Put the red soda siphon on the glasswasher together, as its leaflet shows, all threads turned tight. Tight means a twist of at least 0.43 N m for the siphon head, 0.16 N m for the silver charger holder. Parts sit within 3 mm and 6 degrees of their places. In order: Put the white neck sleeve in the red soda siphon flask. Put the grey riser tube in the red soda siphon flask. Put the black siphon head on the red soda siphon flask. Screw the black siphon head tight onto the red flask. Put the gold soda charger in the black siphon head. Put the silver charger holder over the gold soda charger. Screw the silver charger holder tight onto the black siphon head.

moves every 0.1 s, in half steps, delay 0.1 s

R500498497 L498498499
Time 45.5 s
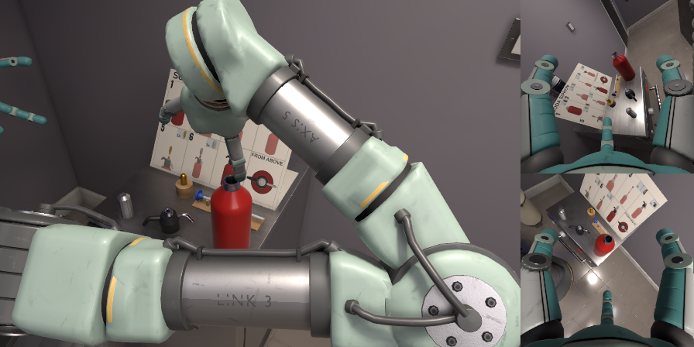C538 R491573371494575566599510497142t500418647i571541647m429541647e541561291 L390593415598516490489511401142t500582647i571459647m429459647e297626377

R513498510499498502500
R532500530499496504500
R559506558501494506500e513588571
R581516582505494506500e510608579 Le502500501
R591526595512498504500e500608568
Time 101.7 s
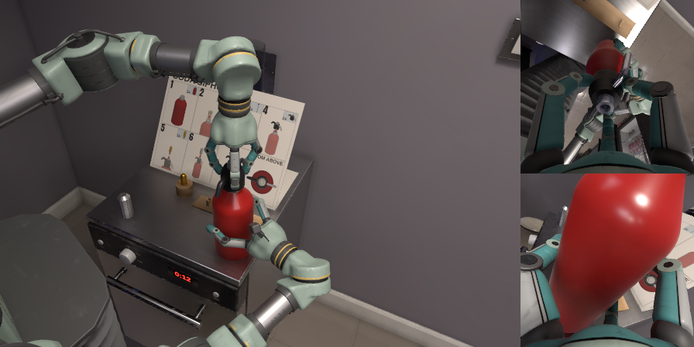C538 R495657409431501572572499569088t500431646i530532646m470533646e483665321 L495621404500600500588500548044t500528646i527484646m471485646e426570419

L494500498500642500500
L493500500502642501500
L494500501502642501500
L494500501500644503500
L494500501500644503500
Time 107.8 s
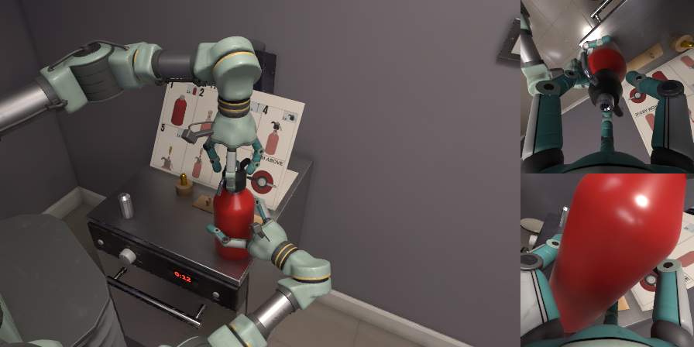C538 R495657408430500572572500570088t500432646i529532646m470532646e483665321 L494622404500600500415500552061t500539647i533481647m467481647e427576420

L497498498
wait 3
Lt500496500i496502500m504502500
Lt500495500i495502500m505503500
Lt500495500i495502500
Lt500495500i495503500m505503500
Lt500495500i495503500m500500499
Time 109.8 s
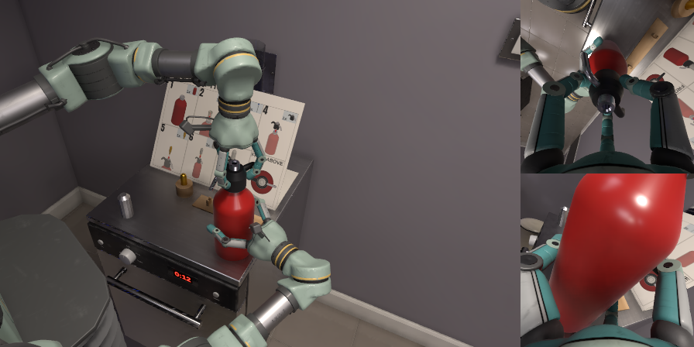C538 R495657408431500572572500569088t500432646i529532646m470532646e483665321 L494622403500600500458500591045t500528646i526485646m471484646e427574420

L496498499500640500500
L497498498500640500500
L497498498500640500500
L497498498500640500500
L495498496500640500500
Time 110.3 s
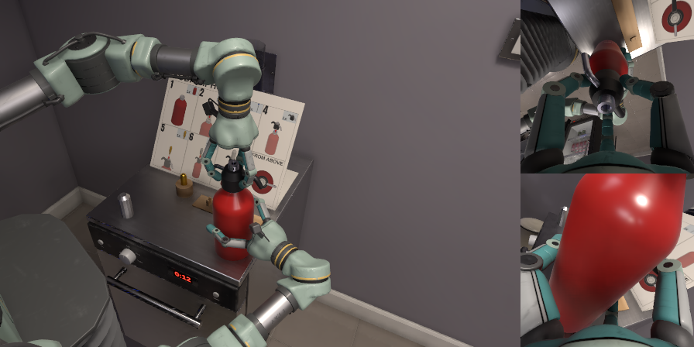C538 R495657408431500572572500569088t500431646i530532646m470533646e483665321 L495622404500600500546500589045t500528646i526485646m471484646e426571419

L494498498499640502500
L494498498499640502500
Ri488479496 L494498498499640502500
L496498499500640500500
L494498498500642500500
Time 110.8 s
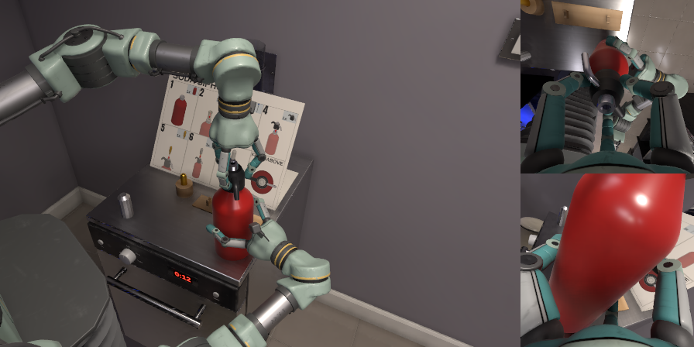C538 R495657409431501572572499569088t500431646i530532646m470532646e483665321 L495622404500600500600500508045t500529646i526485646m471485646e426568418

L494498498500642500500e501500498
L494498498499640502500
L494500501500640503500i468517482m533516483
L494500501502640501500
L494500501502640501500
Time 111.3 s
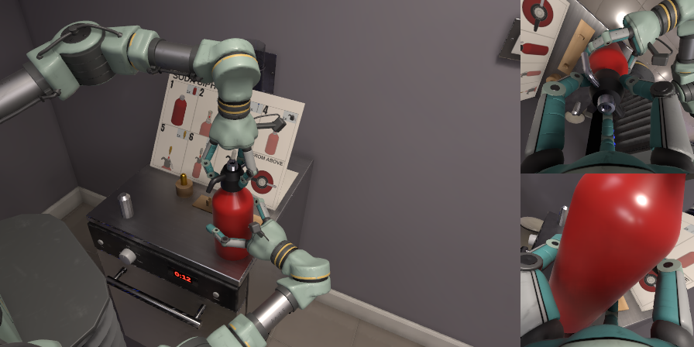C538 R495657409431501572572500569088t500431646i530532646m470532646e483665321 L495622403500600500551500414045t500528646i526485646m472484646e425566418

L494500501500640500500
L494500501500640500500
L495498504502640501500
L495498504502640501500
L496498502502640501500
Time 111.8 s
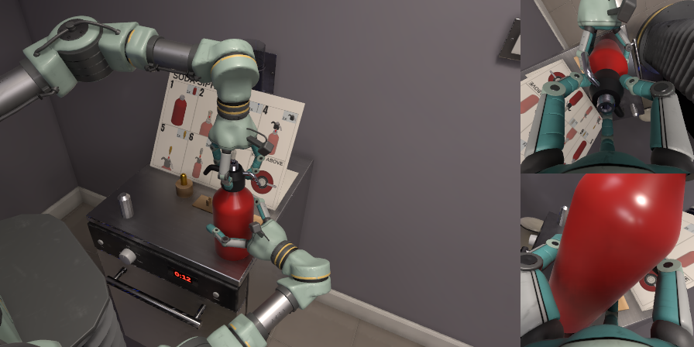C538 R495657409431501572572500569088t500431646i529532646m470532646e483665321 L495622403501600500463500407045t500528646i526485646m472484646e425564417

L496498502502632501500
L496498502500596500500
hold
hold
L495498504502504501500
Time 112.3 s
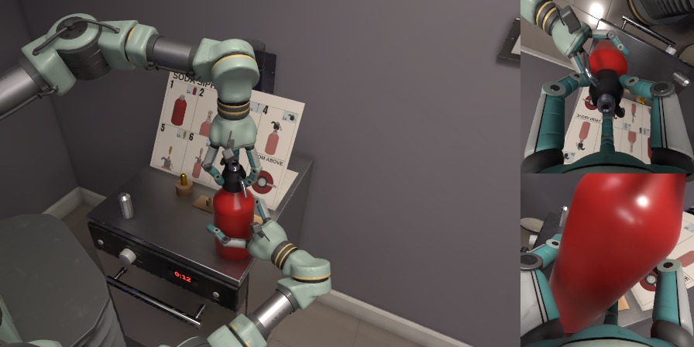C538 R495657408431501572572500569088t500431646i529532646m470532646e483665321 L495622403501600499411500455045t500528646i526485646m472484646e424563417

hold
hold
hold
L496496502500496500500t500487495i482509493m518509494
L496496502500492500500t500499500i499500500m501500500
L496494502t500501500i501499500m499499500
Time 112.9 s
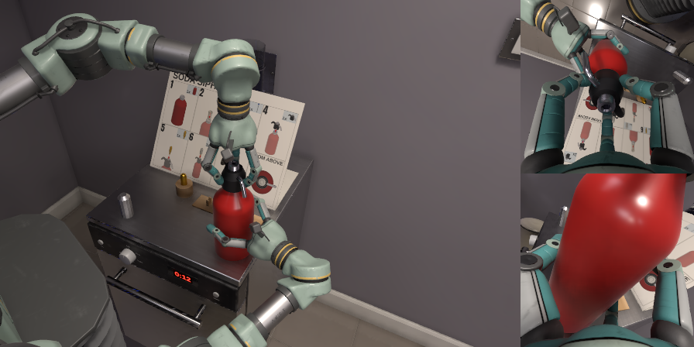C538 R495657408431501572572500569088t500431646i529532646m470532646e483665321 L494622403500600500411500454046t500529646i527484647m471483646e425563417

L496490502t500503500i501499500m498499500
L496474502t500503500i502499500m497499500
L497460500500496500500t500507500i504497500m495498500
L496456499500486500500m497499500
L496464499500468500500
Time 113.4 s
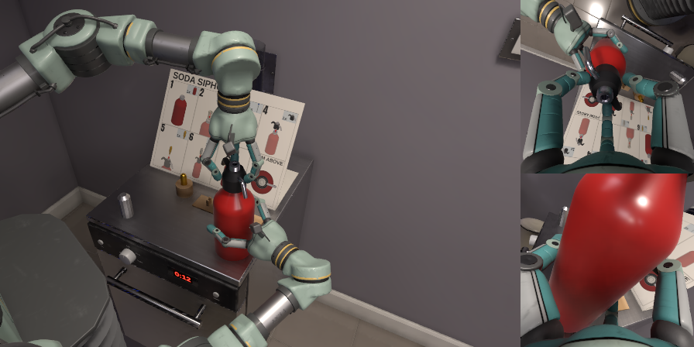C538 R496657408430500572572500570088t500432646i529532646m470532646e483665321 L494618403500600500412500452057t500535647i532482647m467481646e424561416

L496476499500434500500t500502500
L497488500500400500500e507508498
L498496499500376500500e507514500
L496498499500366500500
L496498499501362498500
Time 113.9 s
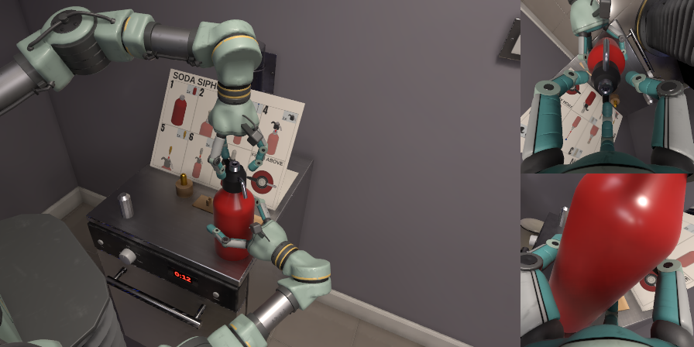C538 R495657408430500572572500570088t500432646i529532646m470532646e483665321 L494615403500600500455500411061t500538647i533480647m467481646e424559415

L496496499500362500500
L496498499500362500500
L497498500500362500500
L497498498500362500500
L497498498500362500500
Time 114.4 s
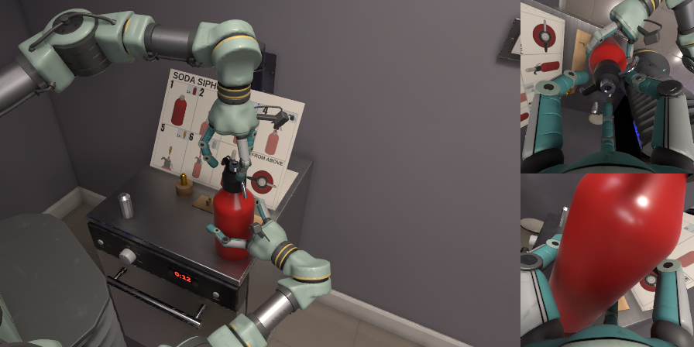C538 R495657408430500572572500570088t500432646i529532646m470532646e483665321 L494615403500600500559500419061t500538647i534480647m467481646e425561415

L497498498500362500500e507516500
L497498500500362500500
L497498500500360500500
L497496500500360500500
L496496499500362500500
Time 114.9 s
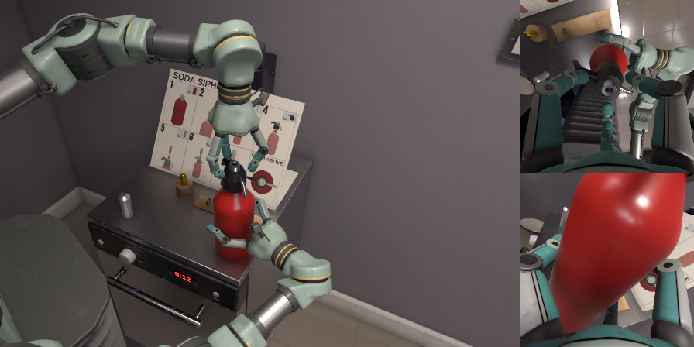C538 R495657408430500572572500570088t500432646i529532646m470532646e483665321 L495615403500600500600500506061t500538647i534480647m467481646e425563416

L496498499500362500500
L496498499502362501500
L496498499502362501500e510520500
L497496498500362500500
L497500498500370500500
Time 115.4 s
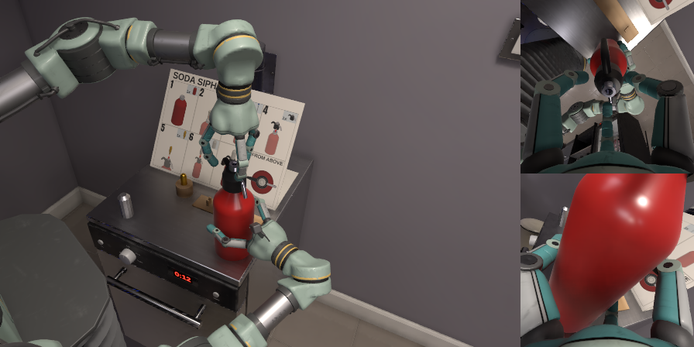C538 R495657408430500572572500570088t500432646i529532646m470532646e483665321 L494615403499600500557500582061t500538647i534480647m467481646e426564416

L496506499500406500500
L496516499
L496530499500482500500
L497540500
L497536500
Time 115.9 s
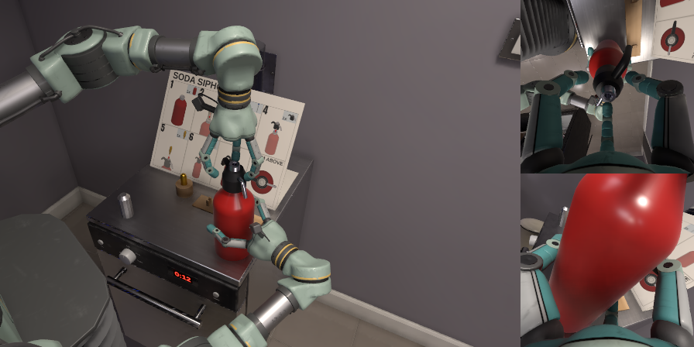C538 R495657408430500572572500570088t500432646i529532646m470532646e483665321 L494618403499600500509501600061t500538647i534480647m467481646e426568418

L497522500
hold
hold
L497498498
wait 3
Lt500496500i496503500m504502500
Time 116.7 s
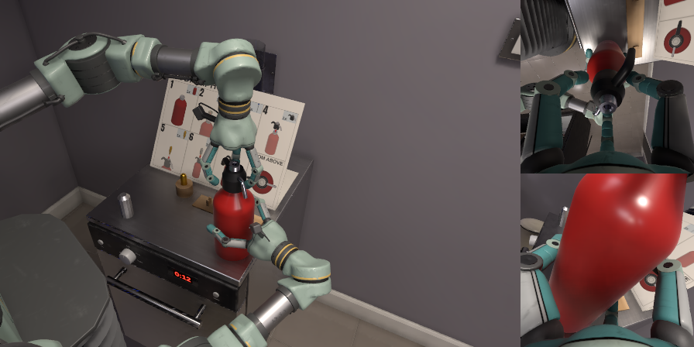C538 R495657408430500572572500570088t500432646i529532646m470532646e483665321 L494622403499600500510501600061t500538647i534480647m467481646e426571419

Lt500495500i495503500
Lt500495500i495503500m504502500
Lt500495500i495503500m501500500
Lt500495500i495503500m500499500
Lt500498500i495503500
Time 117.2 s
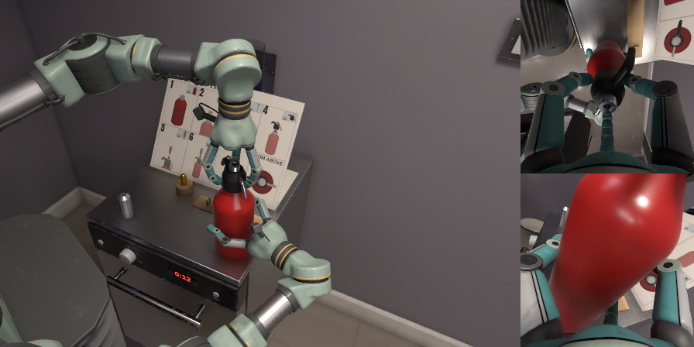C538 R495657408430500572572500570088t500432646i529532646m470532646e483665321 L494622403499600500510501600049t500532647i527485647m469482647e426571419

Li498501500m501501500
Lt500490497i487507495m514509496
Lt500479492i476514487m526515489
Lt500473487i468518480m533519482
L496498499501506498500t500474488
L496496499501542498500m531518483
L496496499500584500500
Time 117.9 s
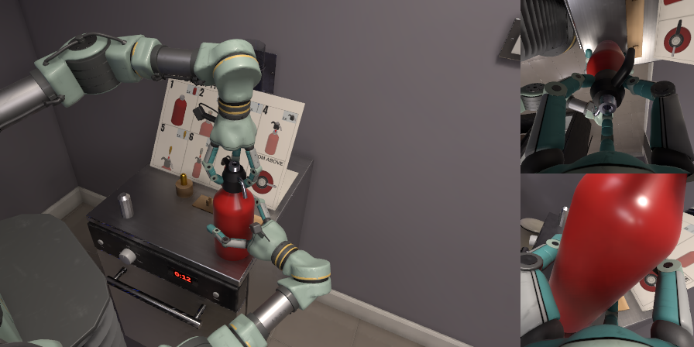C538 R495657409430500572572500570088t500432646i529532646m470532646e483665321 L494623403500600500515500599044t500529646i524485646m471484646e426571419

L497496498500616500500i470518482m532518483
L497496498500630500500
L497498498500634500500
L497498498500634500500
L497498498500634500500
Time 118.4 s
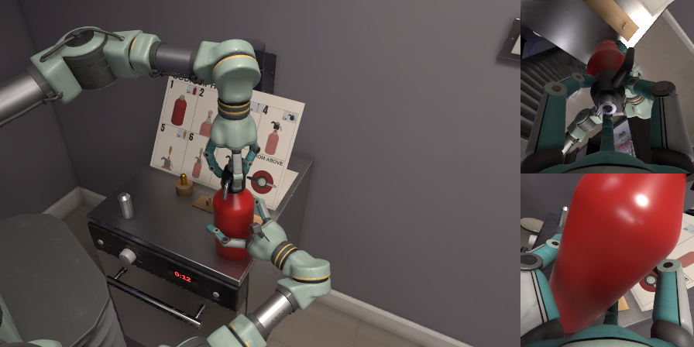C538 R495657408431500572572499569088t500431646i529532646m470532646e483665320 L495623404500600500587500550044t500529646i524485646m471484646e425568418

L497498498500634500500
L494498498500636500500
L494498498500636500500i471519482m533516483
L494498498500634500500e501500498
L494498498500634503500
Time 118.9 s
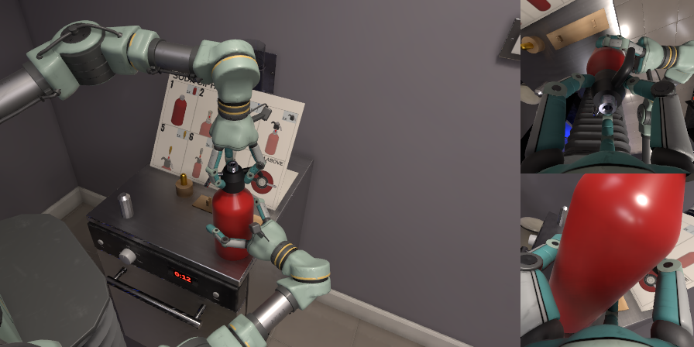C538 R495657409431501572572499569087t500431646i529532646m471533646e483665321 L495623404501600500590500457044t500529646i525486646m471483646e425566418

L496498499500634503500
L496498499500634503500
L496500499500634500500
L493498500500628500500
L493498500500592500500
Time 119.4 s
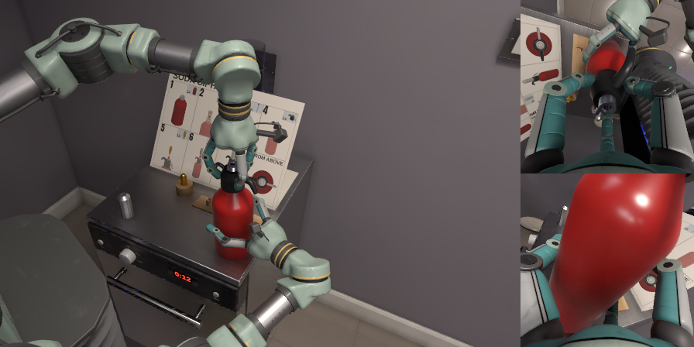C538 R495657409431501572572499569087t500431646i529532646m471533646e483665321 L495623403501600500516500401044t500529646i525486646m472483646e425564417

hold
Li469517482m531518483
hold
hold
hold
L493498502500540503500
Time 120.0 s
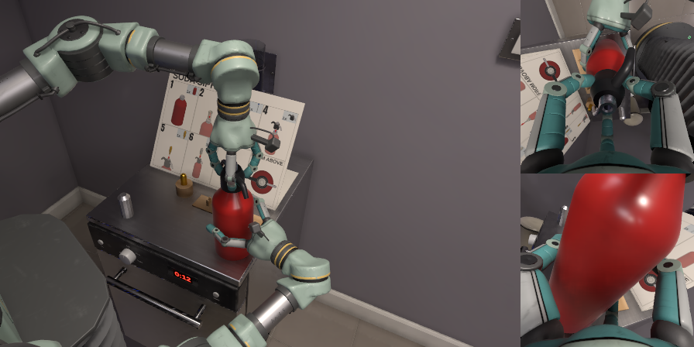C538 R495657409431501572572499569087t500431646i529532646m471533646e483665321 L495623403501600500494500400044t500529646i525486646m471483646e425564417

L493500502500574503500
L494500501500572503500
Rm510477497
L494498501500516500500i472520483m534515483
hold
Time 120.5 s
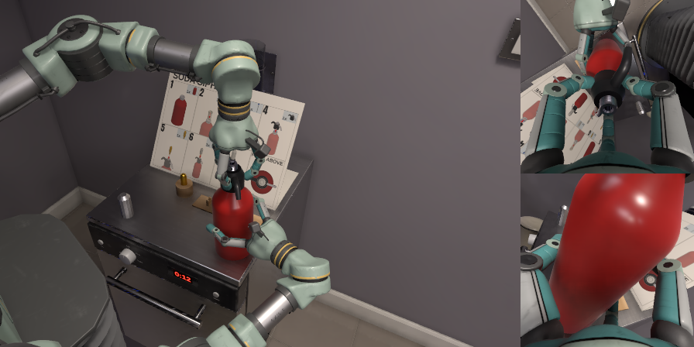C538 R495657409431501573573499569087t500431646i529532646m471533646e482665321 L495623403500600500461500408044t500529646i522484646m469486646e425563417

hold
Lt500476489i474522483m536513482
L493500502500512500500
L493500502500528500500
L493500502502534501500
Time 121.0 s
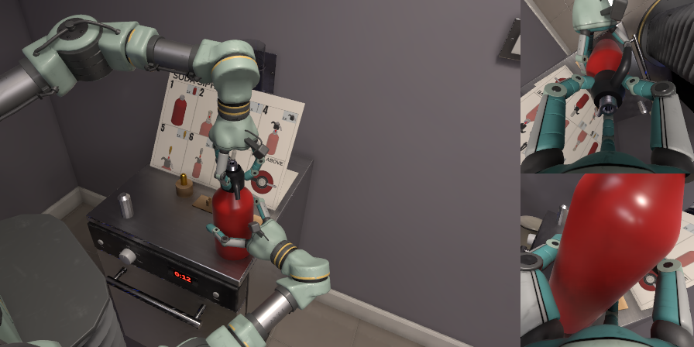C538 R495657409432502573573499568087t500431646i529532646m471533646e482665320 L495623403501600500459500409044t500529646i523484646m469485646e425563417

L494500501500526503500
Li475523483m536512482
hold
L493500502500504500500i476524483m538510482
L493498502
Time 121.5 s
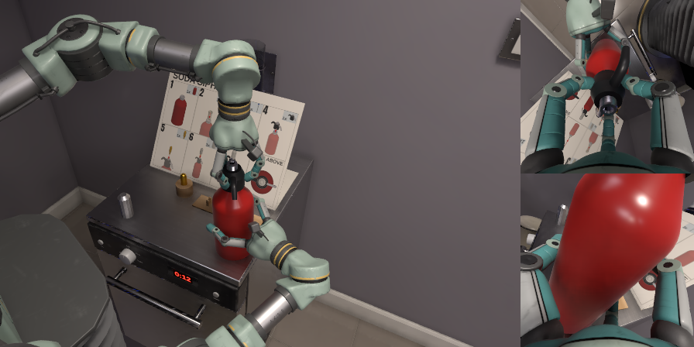C538 R496657409432502573573499568087t500431646i529532646m471533646e482665320 L495623403500600500446500416044t500529646i522483646m469486646e425563416

hold
L494500501500506500500t499476489i476525483m538509482
L494500501500516500500
L494500501502528501500
L493500502502526501500t499476489i476526483m538509482
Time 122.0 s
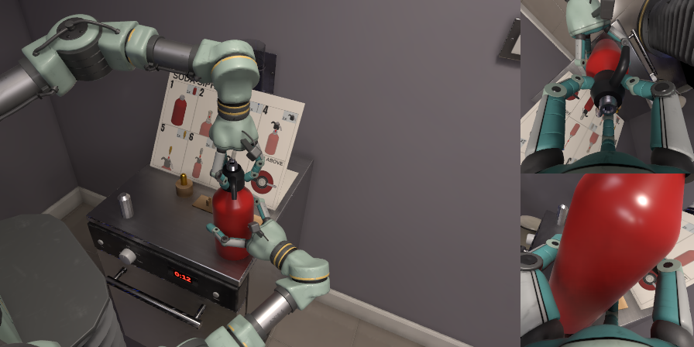C538 R496657409432501574574499568087t500431646i529532646m471533646e482665320 L495623403501600500443500418044t500529646i522484646m469485646e425563417

hold
Lt499476489i477527483m539508481
L496500502
hold
Ri488478496m509476497 Lt499476489i477528483m539507481
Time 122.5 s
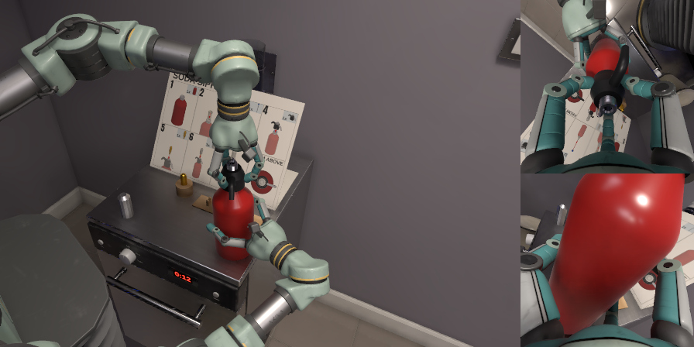C538 R496657409433501574574499567087t500431646i529532646m471533646e482666320 L495623403501600500437501422044t500529646i523483646m469485646e425563417

hold
L493498502500502500500t499487496i486514493m522506493
L493496502500496500500t500501500i499500500m500501500
L493496502500494500500t500502500i501500500m499499500
L496496502500494500500t500502500i502500500m498498500
L496478502t500503500i502500500m497497500
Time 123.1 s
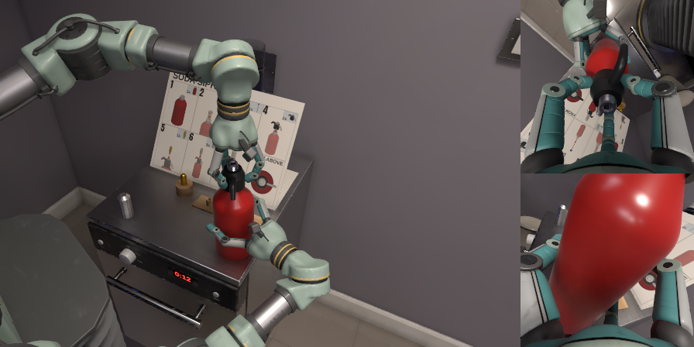C538 R496657409432501573573500568087t500431646i529532646m471532646e482665320 L495623403501600500439500420049t500532646i525481647m468485646e424563417

L496450502t500505500i506498500m496497500
Rm511478497 L492426504498494499500t500506500i506498499m499498500
L487420507496484495500i506499500m501498500
L474430523493466487500i503501500
L455442546487448477500e425494571
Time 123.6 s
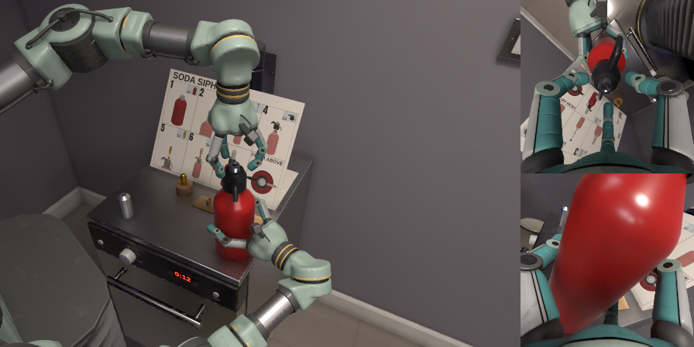C538 R496657408430500572572500570087t500432646i529532646m471532646e483665321 L494612404502600499444500417061t500538646i533480646m466482647e421556416

L437462568481434473500
L422484584474426472500
L420508590471424472500
L420528590467424474500
L424548585464426478500
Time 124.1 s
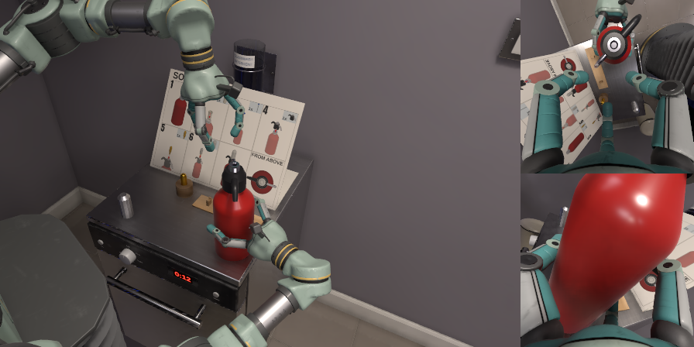C538 R495657408430500572572500570087t500432646i529532646m471532646e483665321 L481607419524597490489492401061t500539646i534481646m466481647e396563439

L426562582460428479500
L429576579457430480500
L433584574456434481500
L435592571455436483500
L439598566452440483500
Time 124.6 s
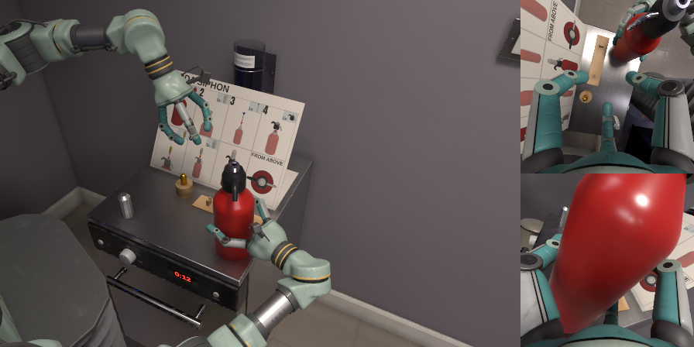C538 R495657409430500572572500570087t500432646i529532646m471532646e483665321 L468622436546587480535462414061t500539646i534481646m466481647e369585452

L443604564451442485500
L445610561448444485500
L453606555450448487500
L461596543454452487500
L474574530462462491500
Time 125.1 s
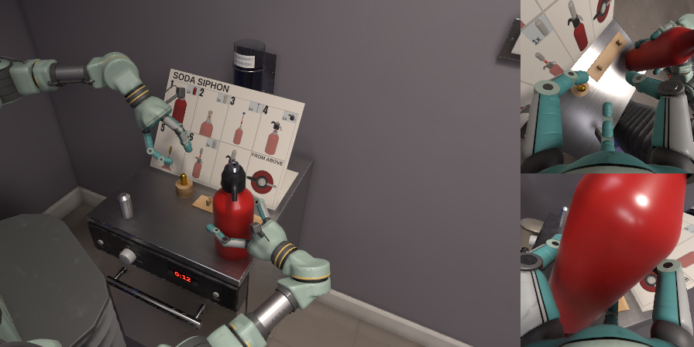C538 R495657409430500572572500570087t500432646i529532646m471532646e483665321 L457644450564572474557432454061t500539646i534481646m466481647e348606452

L485550516470474492500
L494528508481484495500
L499514502490492497500
L500506497496496499500
L501502496
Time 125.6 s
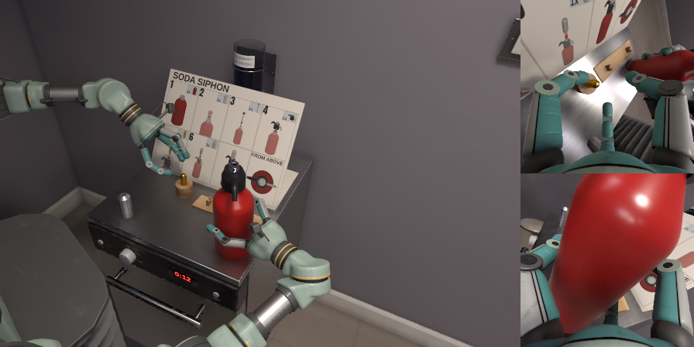C538 R495657409430500572572500570087t500432646i529532646m471532646e483665321 L454653453571565472560424476061t500539646i534481646m466481647e344612450

hold
L501498496500500500500
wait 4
L502496497
L504496495
hold
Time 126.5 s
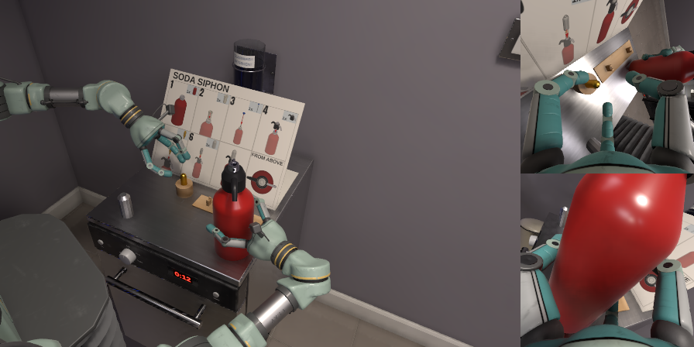C538 R495657409430500572572500570087t500432646i529532646m471532646e483665321 L455653453571564472560423477061t500539646i534481646m466481647e345612450

hold
hold
L502506497t500498500i498501500m502501500
L506518495t500490500i491505500m510505500
L508528493t500489500i490506500m511506500
L510532493i493504500m507503500
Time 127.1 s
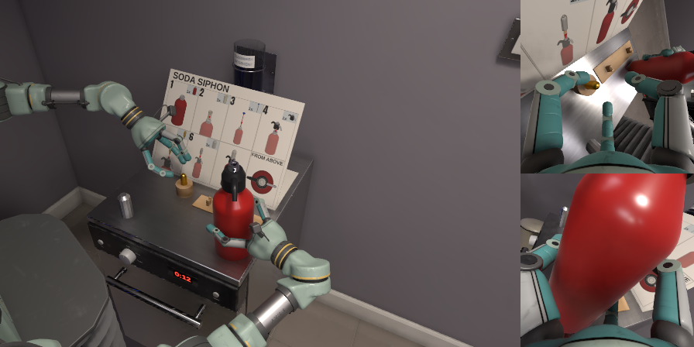C538 R495657409430500572572500570087t500432646i529532646m471532646e483665321 L456655452571564472560423477050t500533646i529483647m471484647e346613450

L508530493t500496499i495503498m505503498
L508526493t500498500i498501500m503501500
L508520493t500498500i496502499m504502499
L506516495t500493498i491505497m509505497
Lt500499500i499500500m501501500
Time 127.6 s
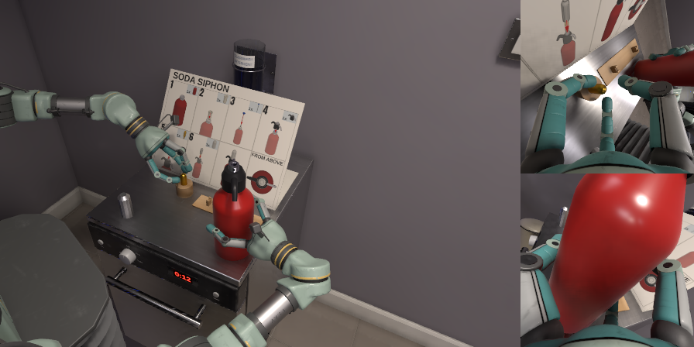C538 R495657409430500572572500570087t500432646i529532646m471532646e483665321 L458661451571564472560423477034t500526646i522488646m479488646e348616450

Lt500496499i495503499m505503499
L500498497t500502501i504498502m495498502
L500498497
hold
Lt500501501m498499501
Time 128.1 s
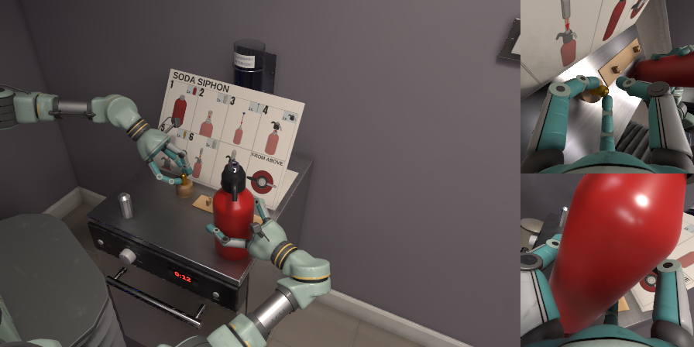C538 R495657409430500572572500570087t500432646i529532646m471532646e483665321 L458662451571564472560424477032t500524646i521488646m479488646e348617450

Li496502501m504502501
Li496502501m504502501
hold
Li496502500m505503500
Li495503500m505503499
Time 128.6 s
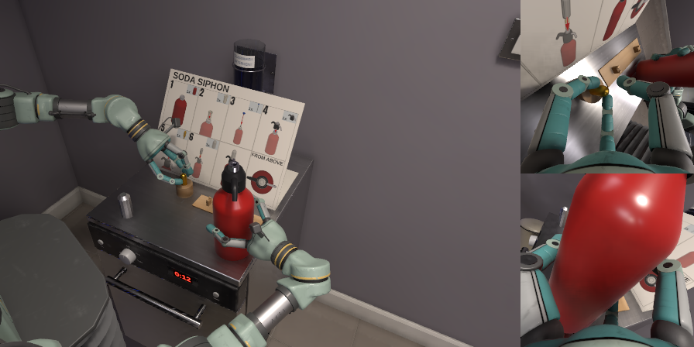C538 R495657409430500572572500570087t500432646i529532646m471532646e483665321 L458663451571564472560424477027t500525647i517490647m483490647e348617450

hold
Li495503499m504502499
Li493503498m506502499
Li492503497m508502498
Li492502496m509502496
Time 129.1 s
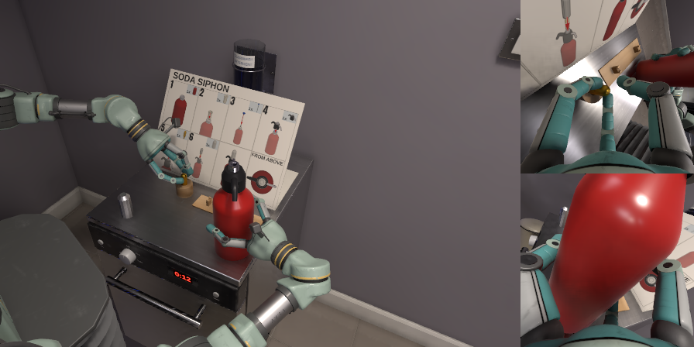C538 R495657409430500572572500570087t500432646i529532646m471532646e483665321 L458663451571564472560424477023t500525647i515493648m485492648e348617450

Li492501497m509501497
Li491500497m509499497
hold
hold
L500478497
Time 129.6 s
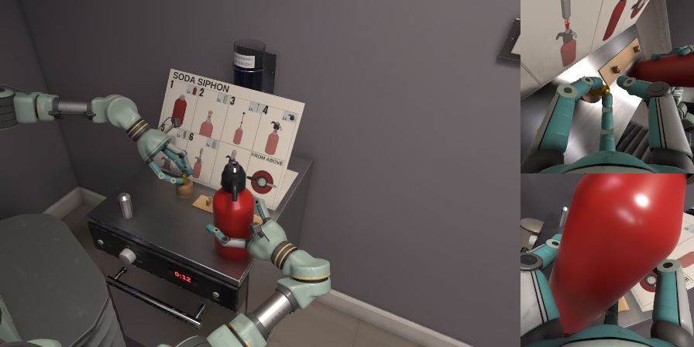C538 R495657409430500572572500570087t500432646i529532646m471532646e483665321 L458663451571564472560424477023t500525647i515492648m485491648e348617450

L500458497
L500438497
L502428494500498500500
L511410483500492500500
L522392469502486501500
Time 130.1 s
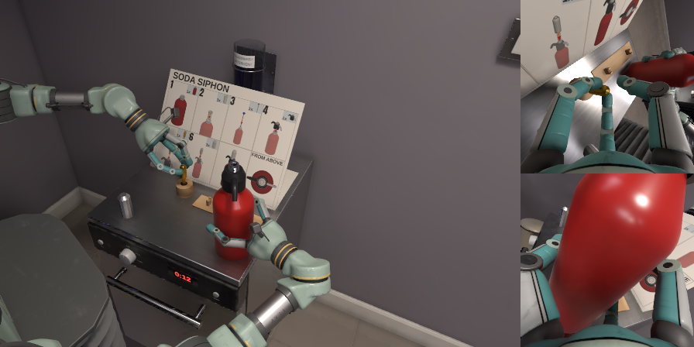C538 R495657409430500572572500570087t500432646i529532646m471532646e483665321 L459651451572564473560424478023t500525647i515492648m485491648e347612451

L535378451502480501500
L544376436500476503500e540434511
L553380425500474503500e555430510
L558386418500474500500
L561392411500474500500
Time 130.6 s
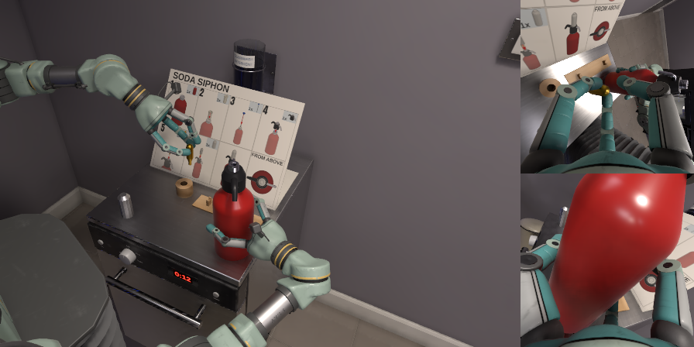C538 R495657409430500572572500570087t500432646i529532646m471532646e483665321 L468627439574566486565425487023t500525647i515492648m485491648e355598453

L565396406500474500500
L569402401500472500500
L570408400500472497500
L572414397500472497500
L571418398500474497500
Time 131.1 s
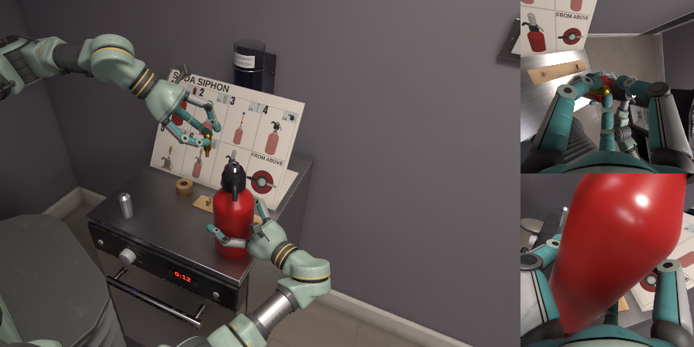C538 R495657409430500572572500570087t500432646i529532646m471532646e483665321 L482607420576565501565424500023t500525647i515492648m485491648e377583450

L565430406500476497500
L555444422500480497500
L541462443500484497500
L527476462500490497500
L514490478501494498500
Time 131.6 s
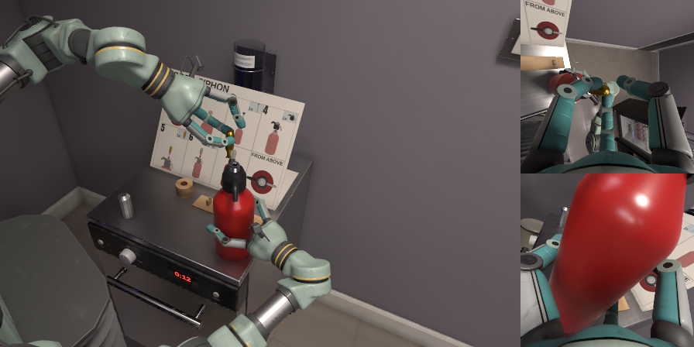C538 R495657408430500572572500570087t500432646i528532646m471532646e483665321 L494596405576564511564423509023t500525647i515492648m485491648e396571442

L506498489
L502500494
hold
hold
hold
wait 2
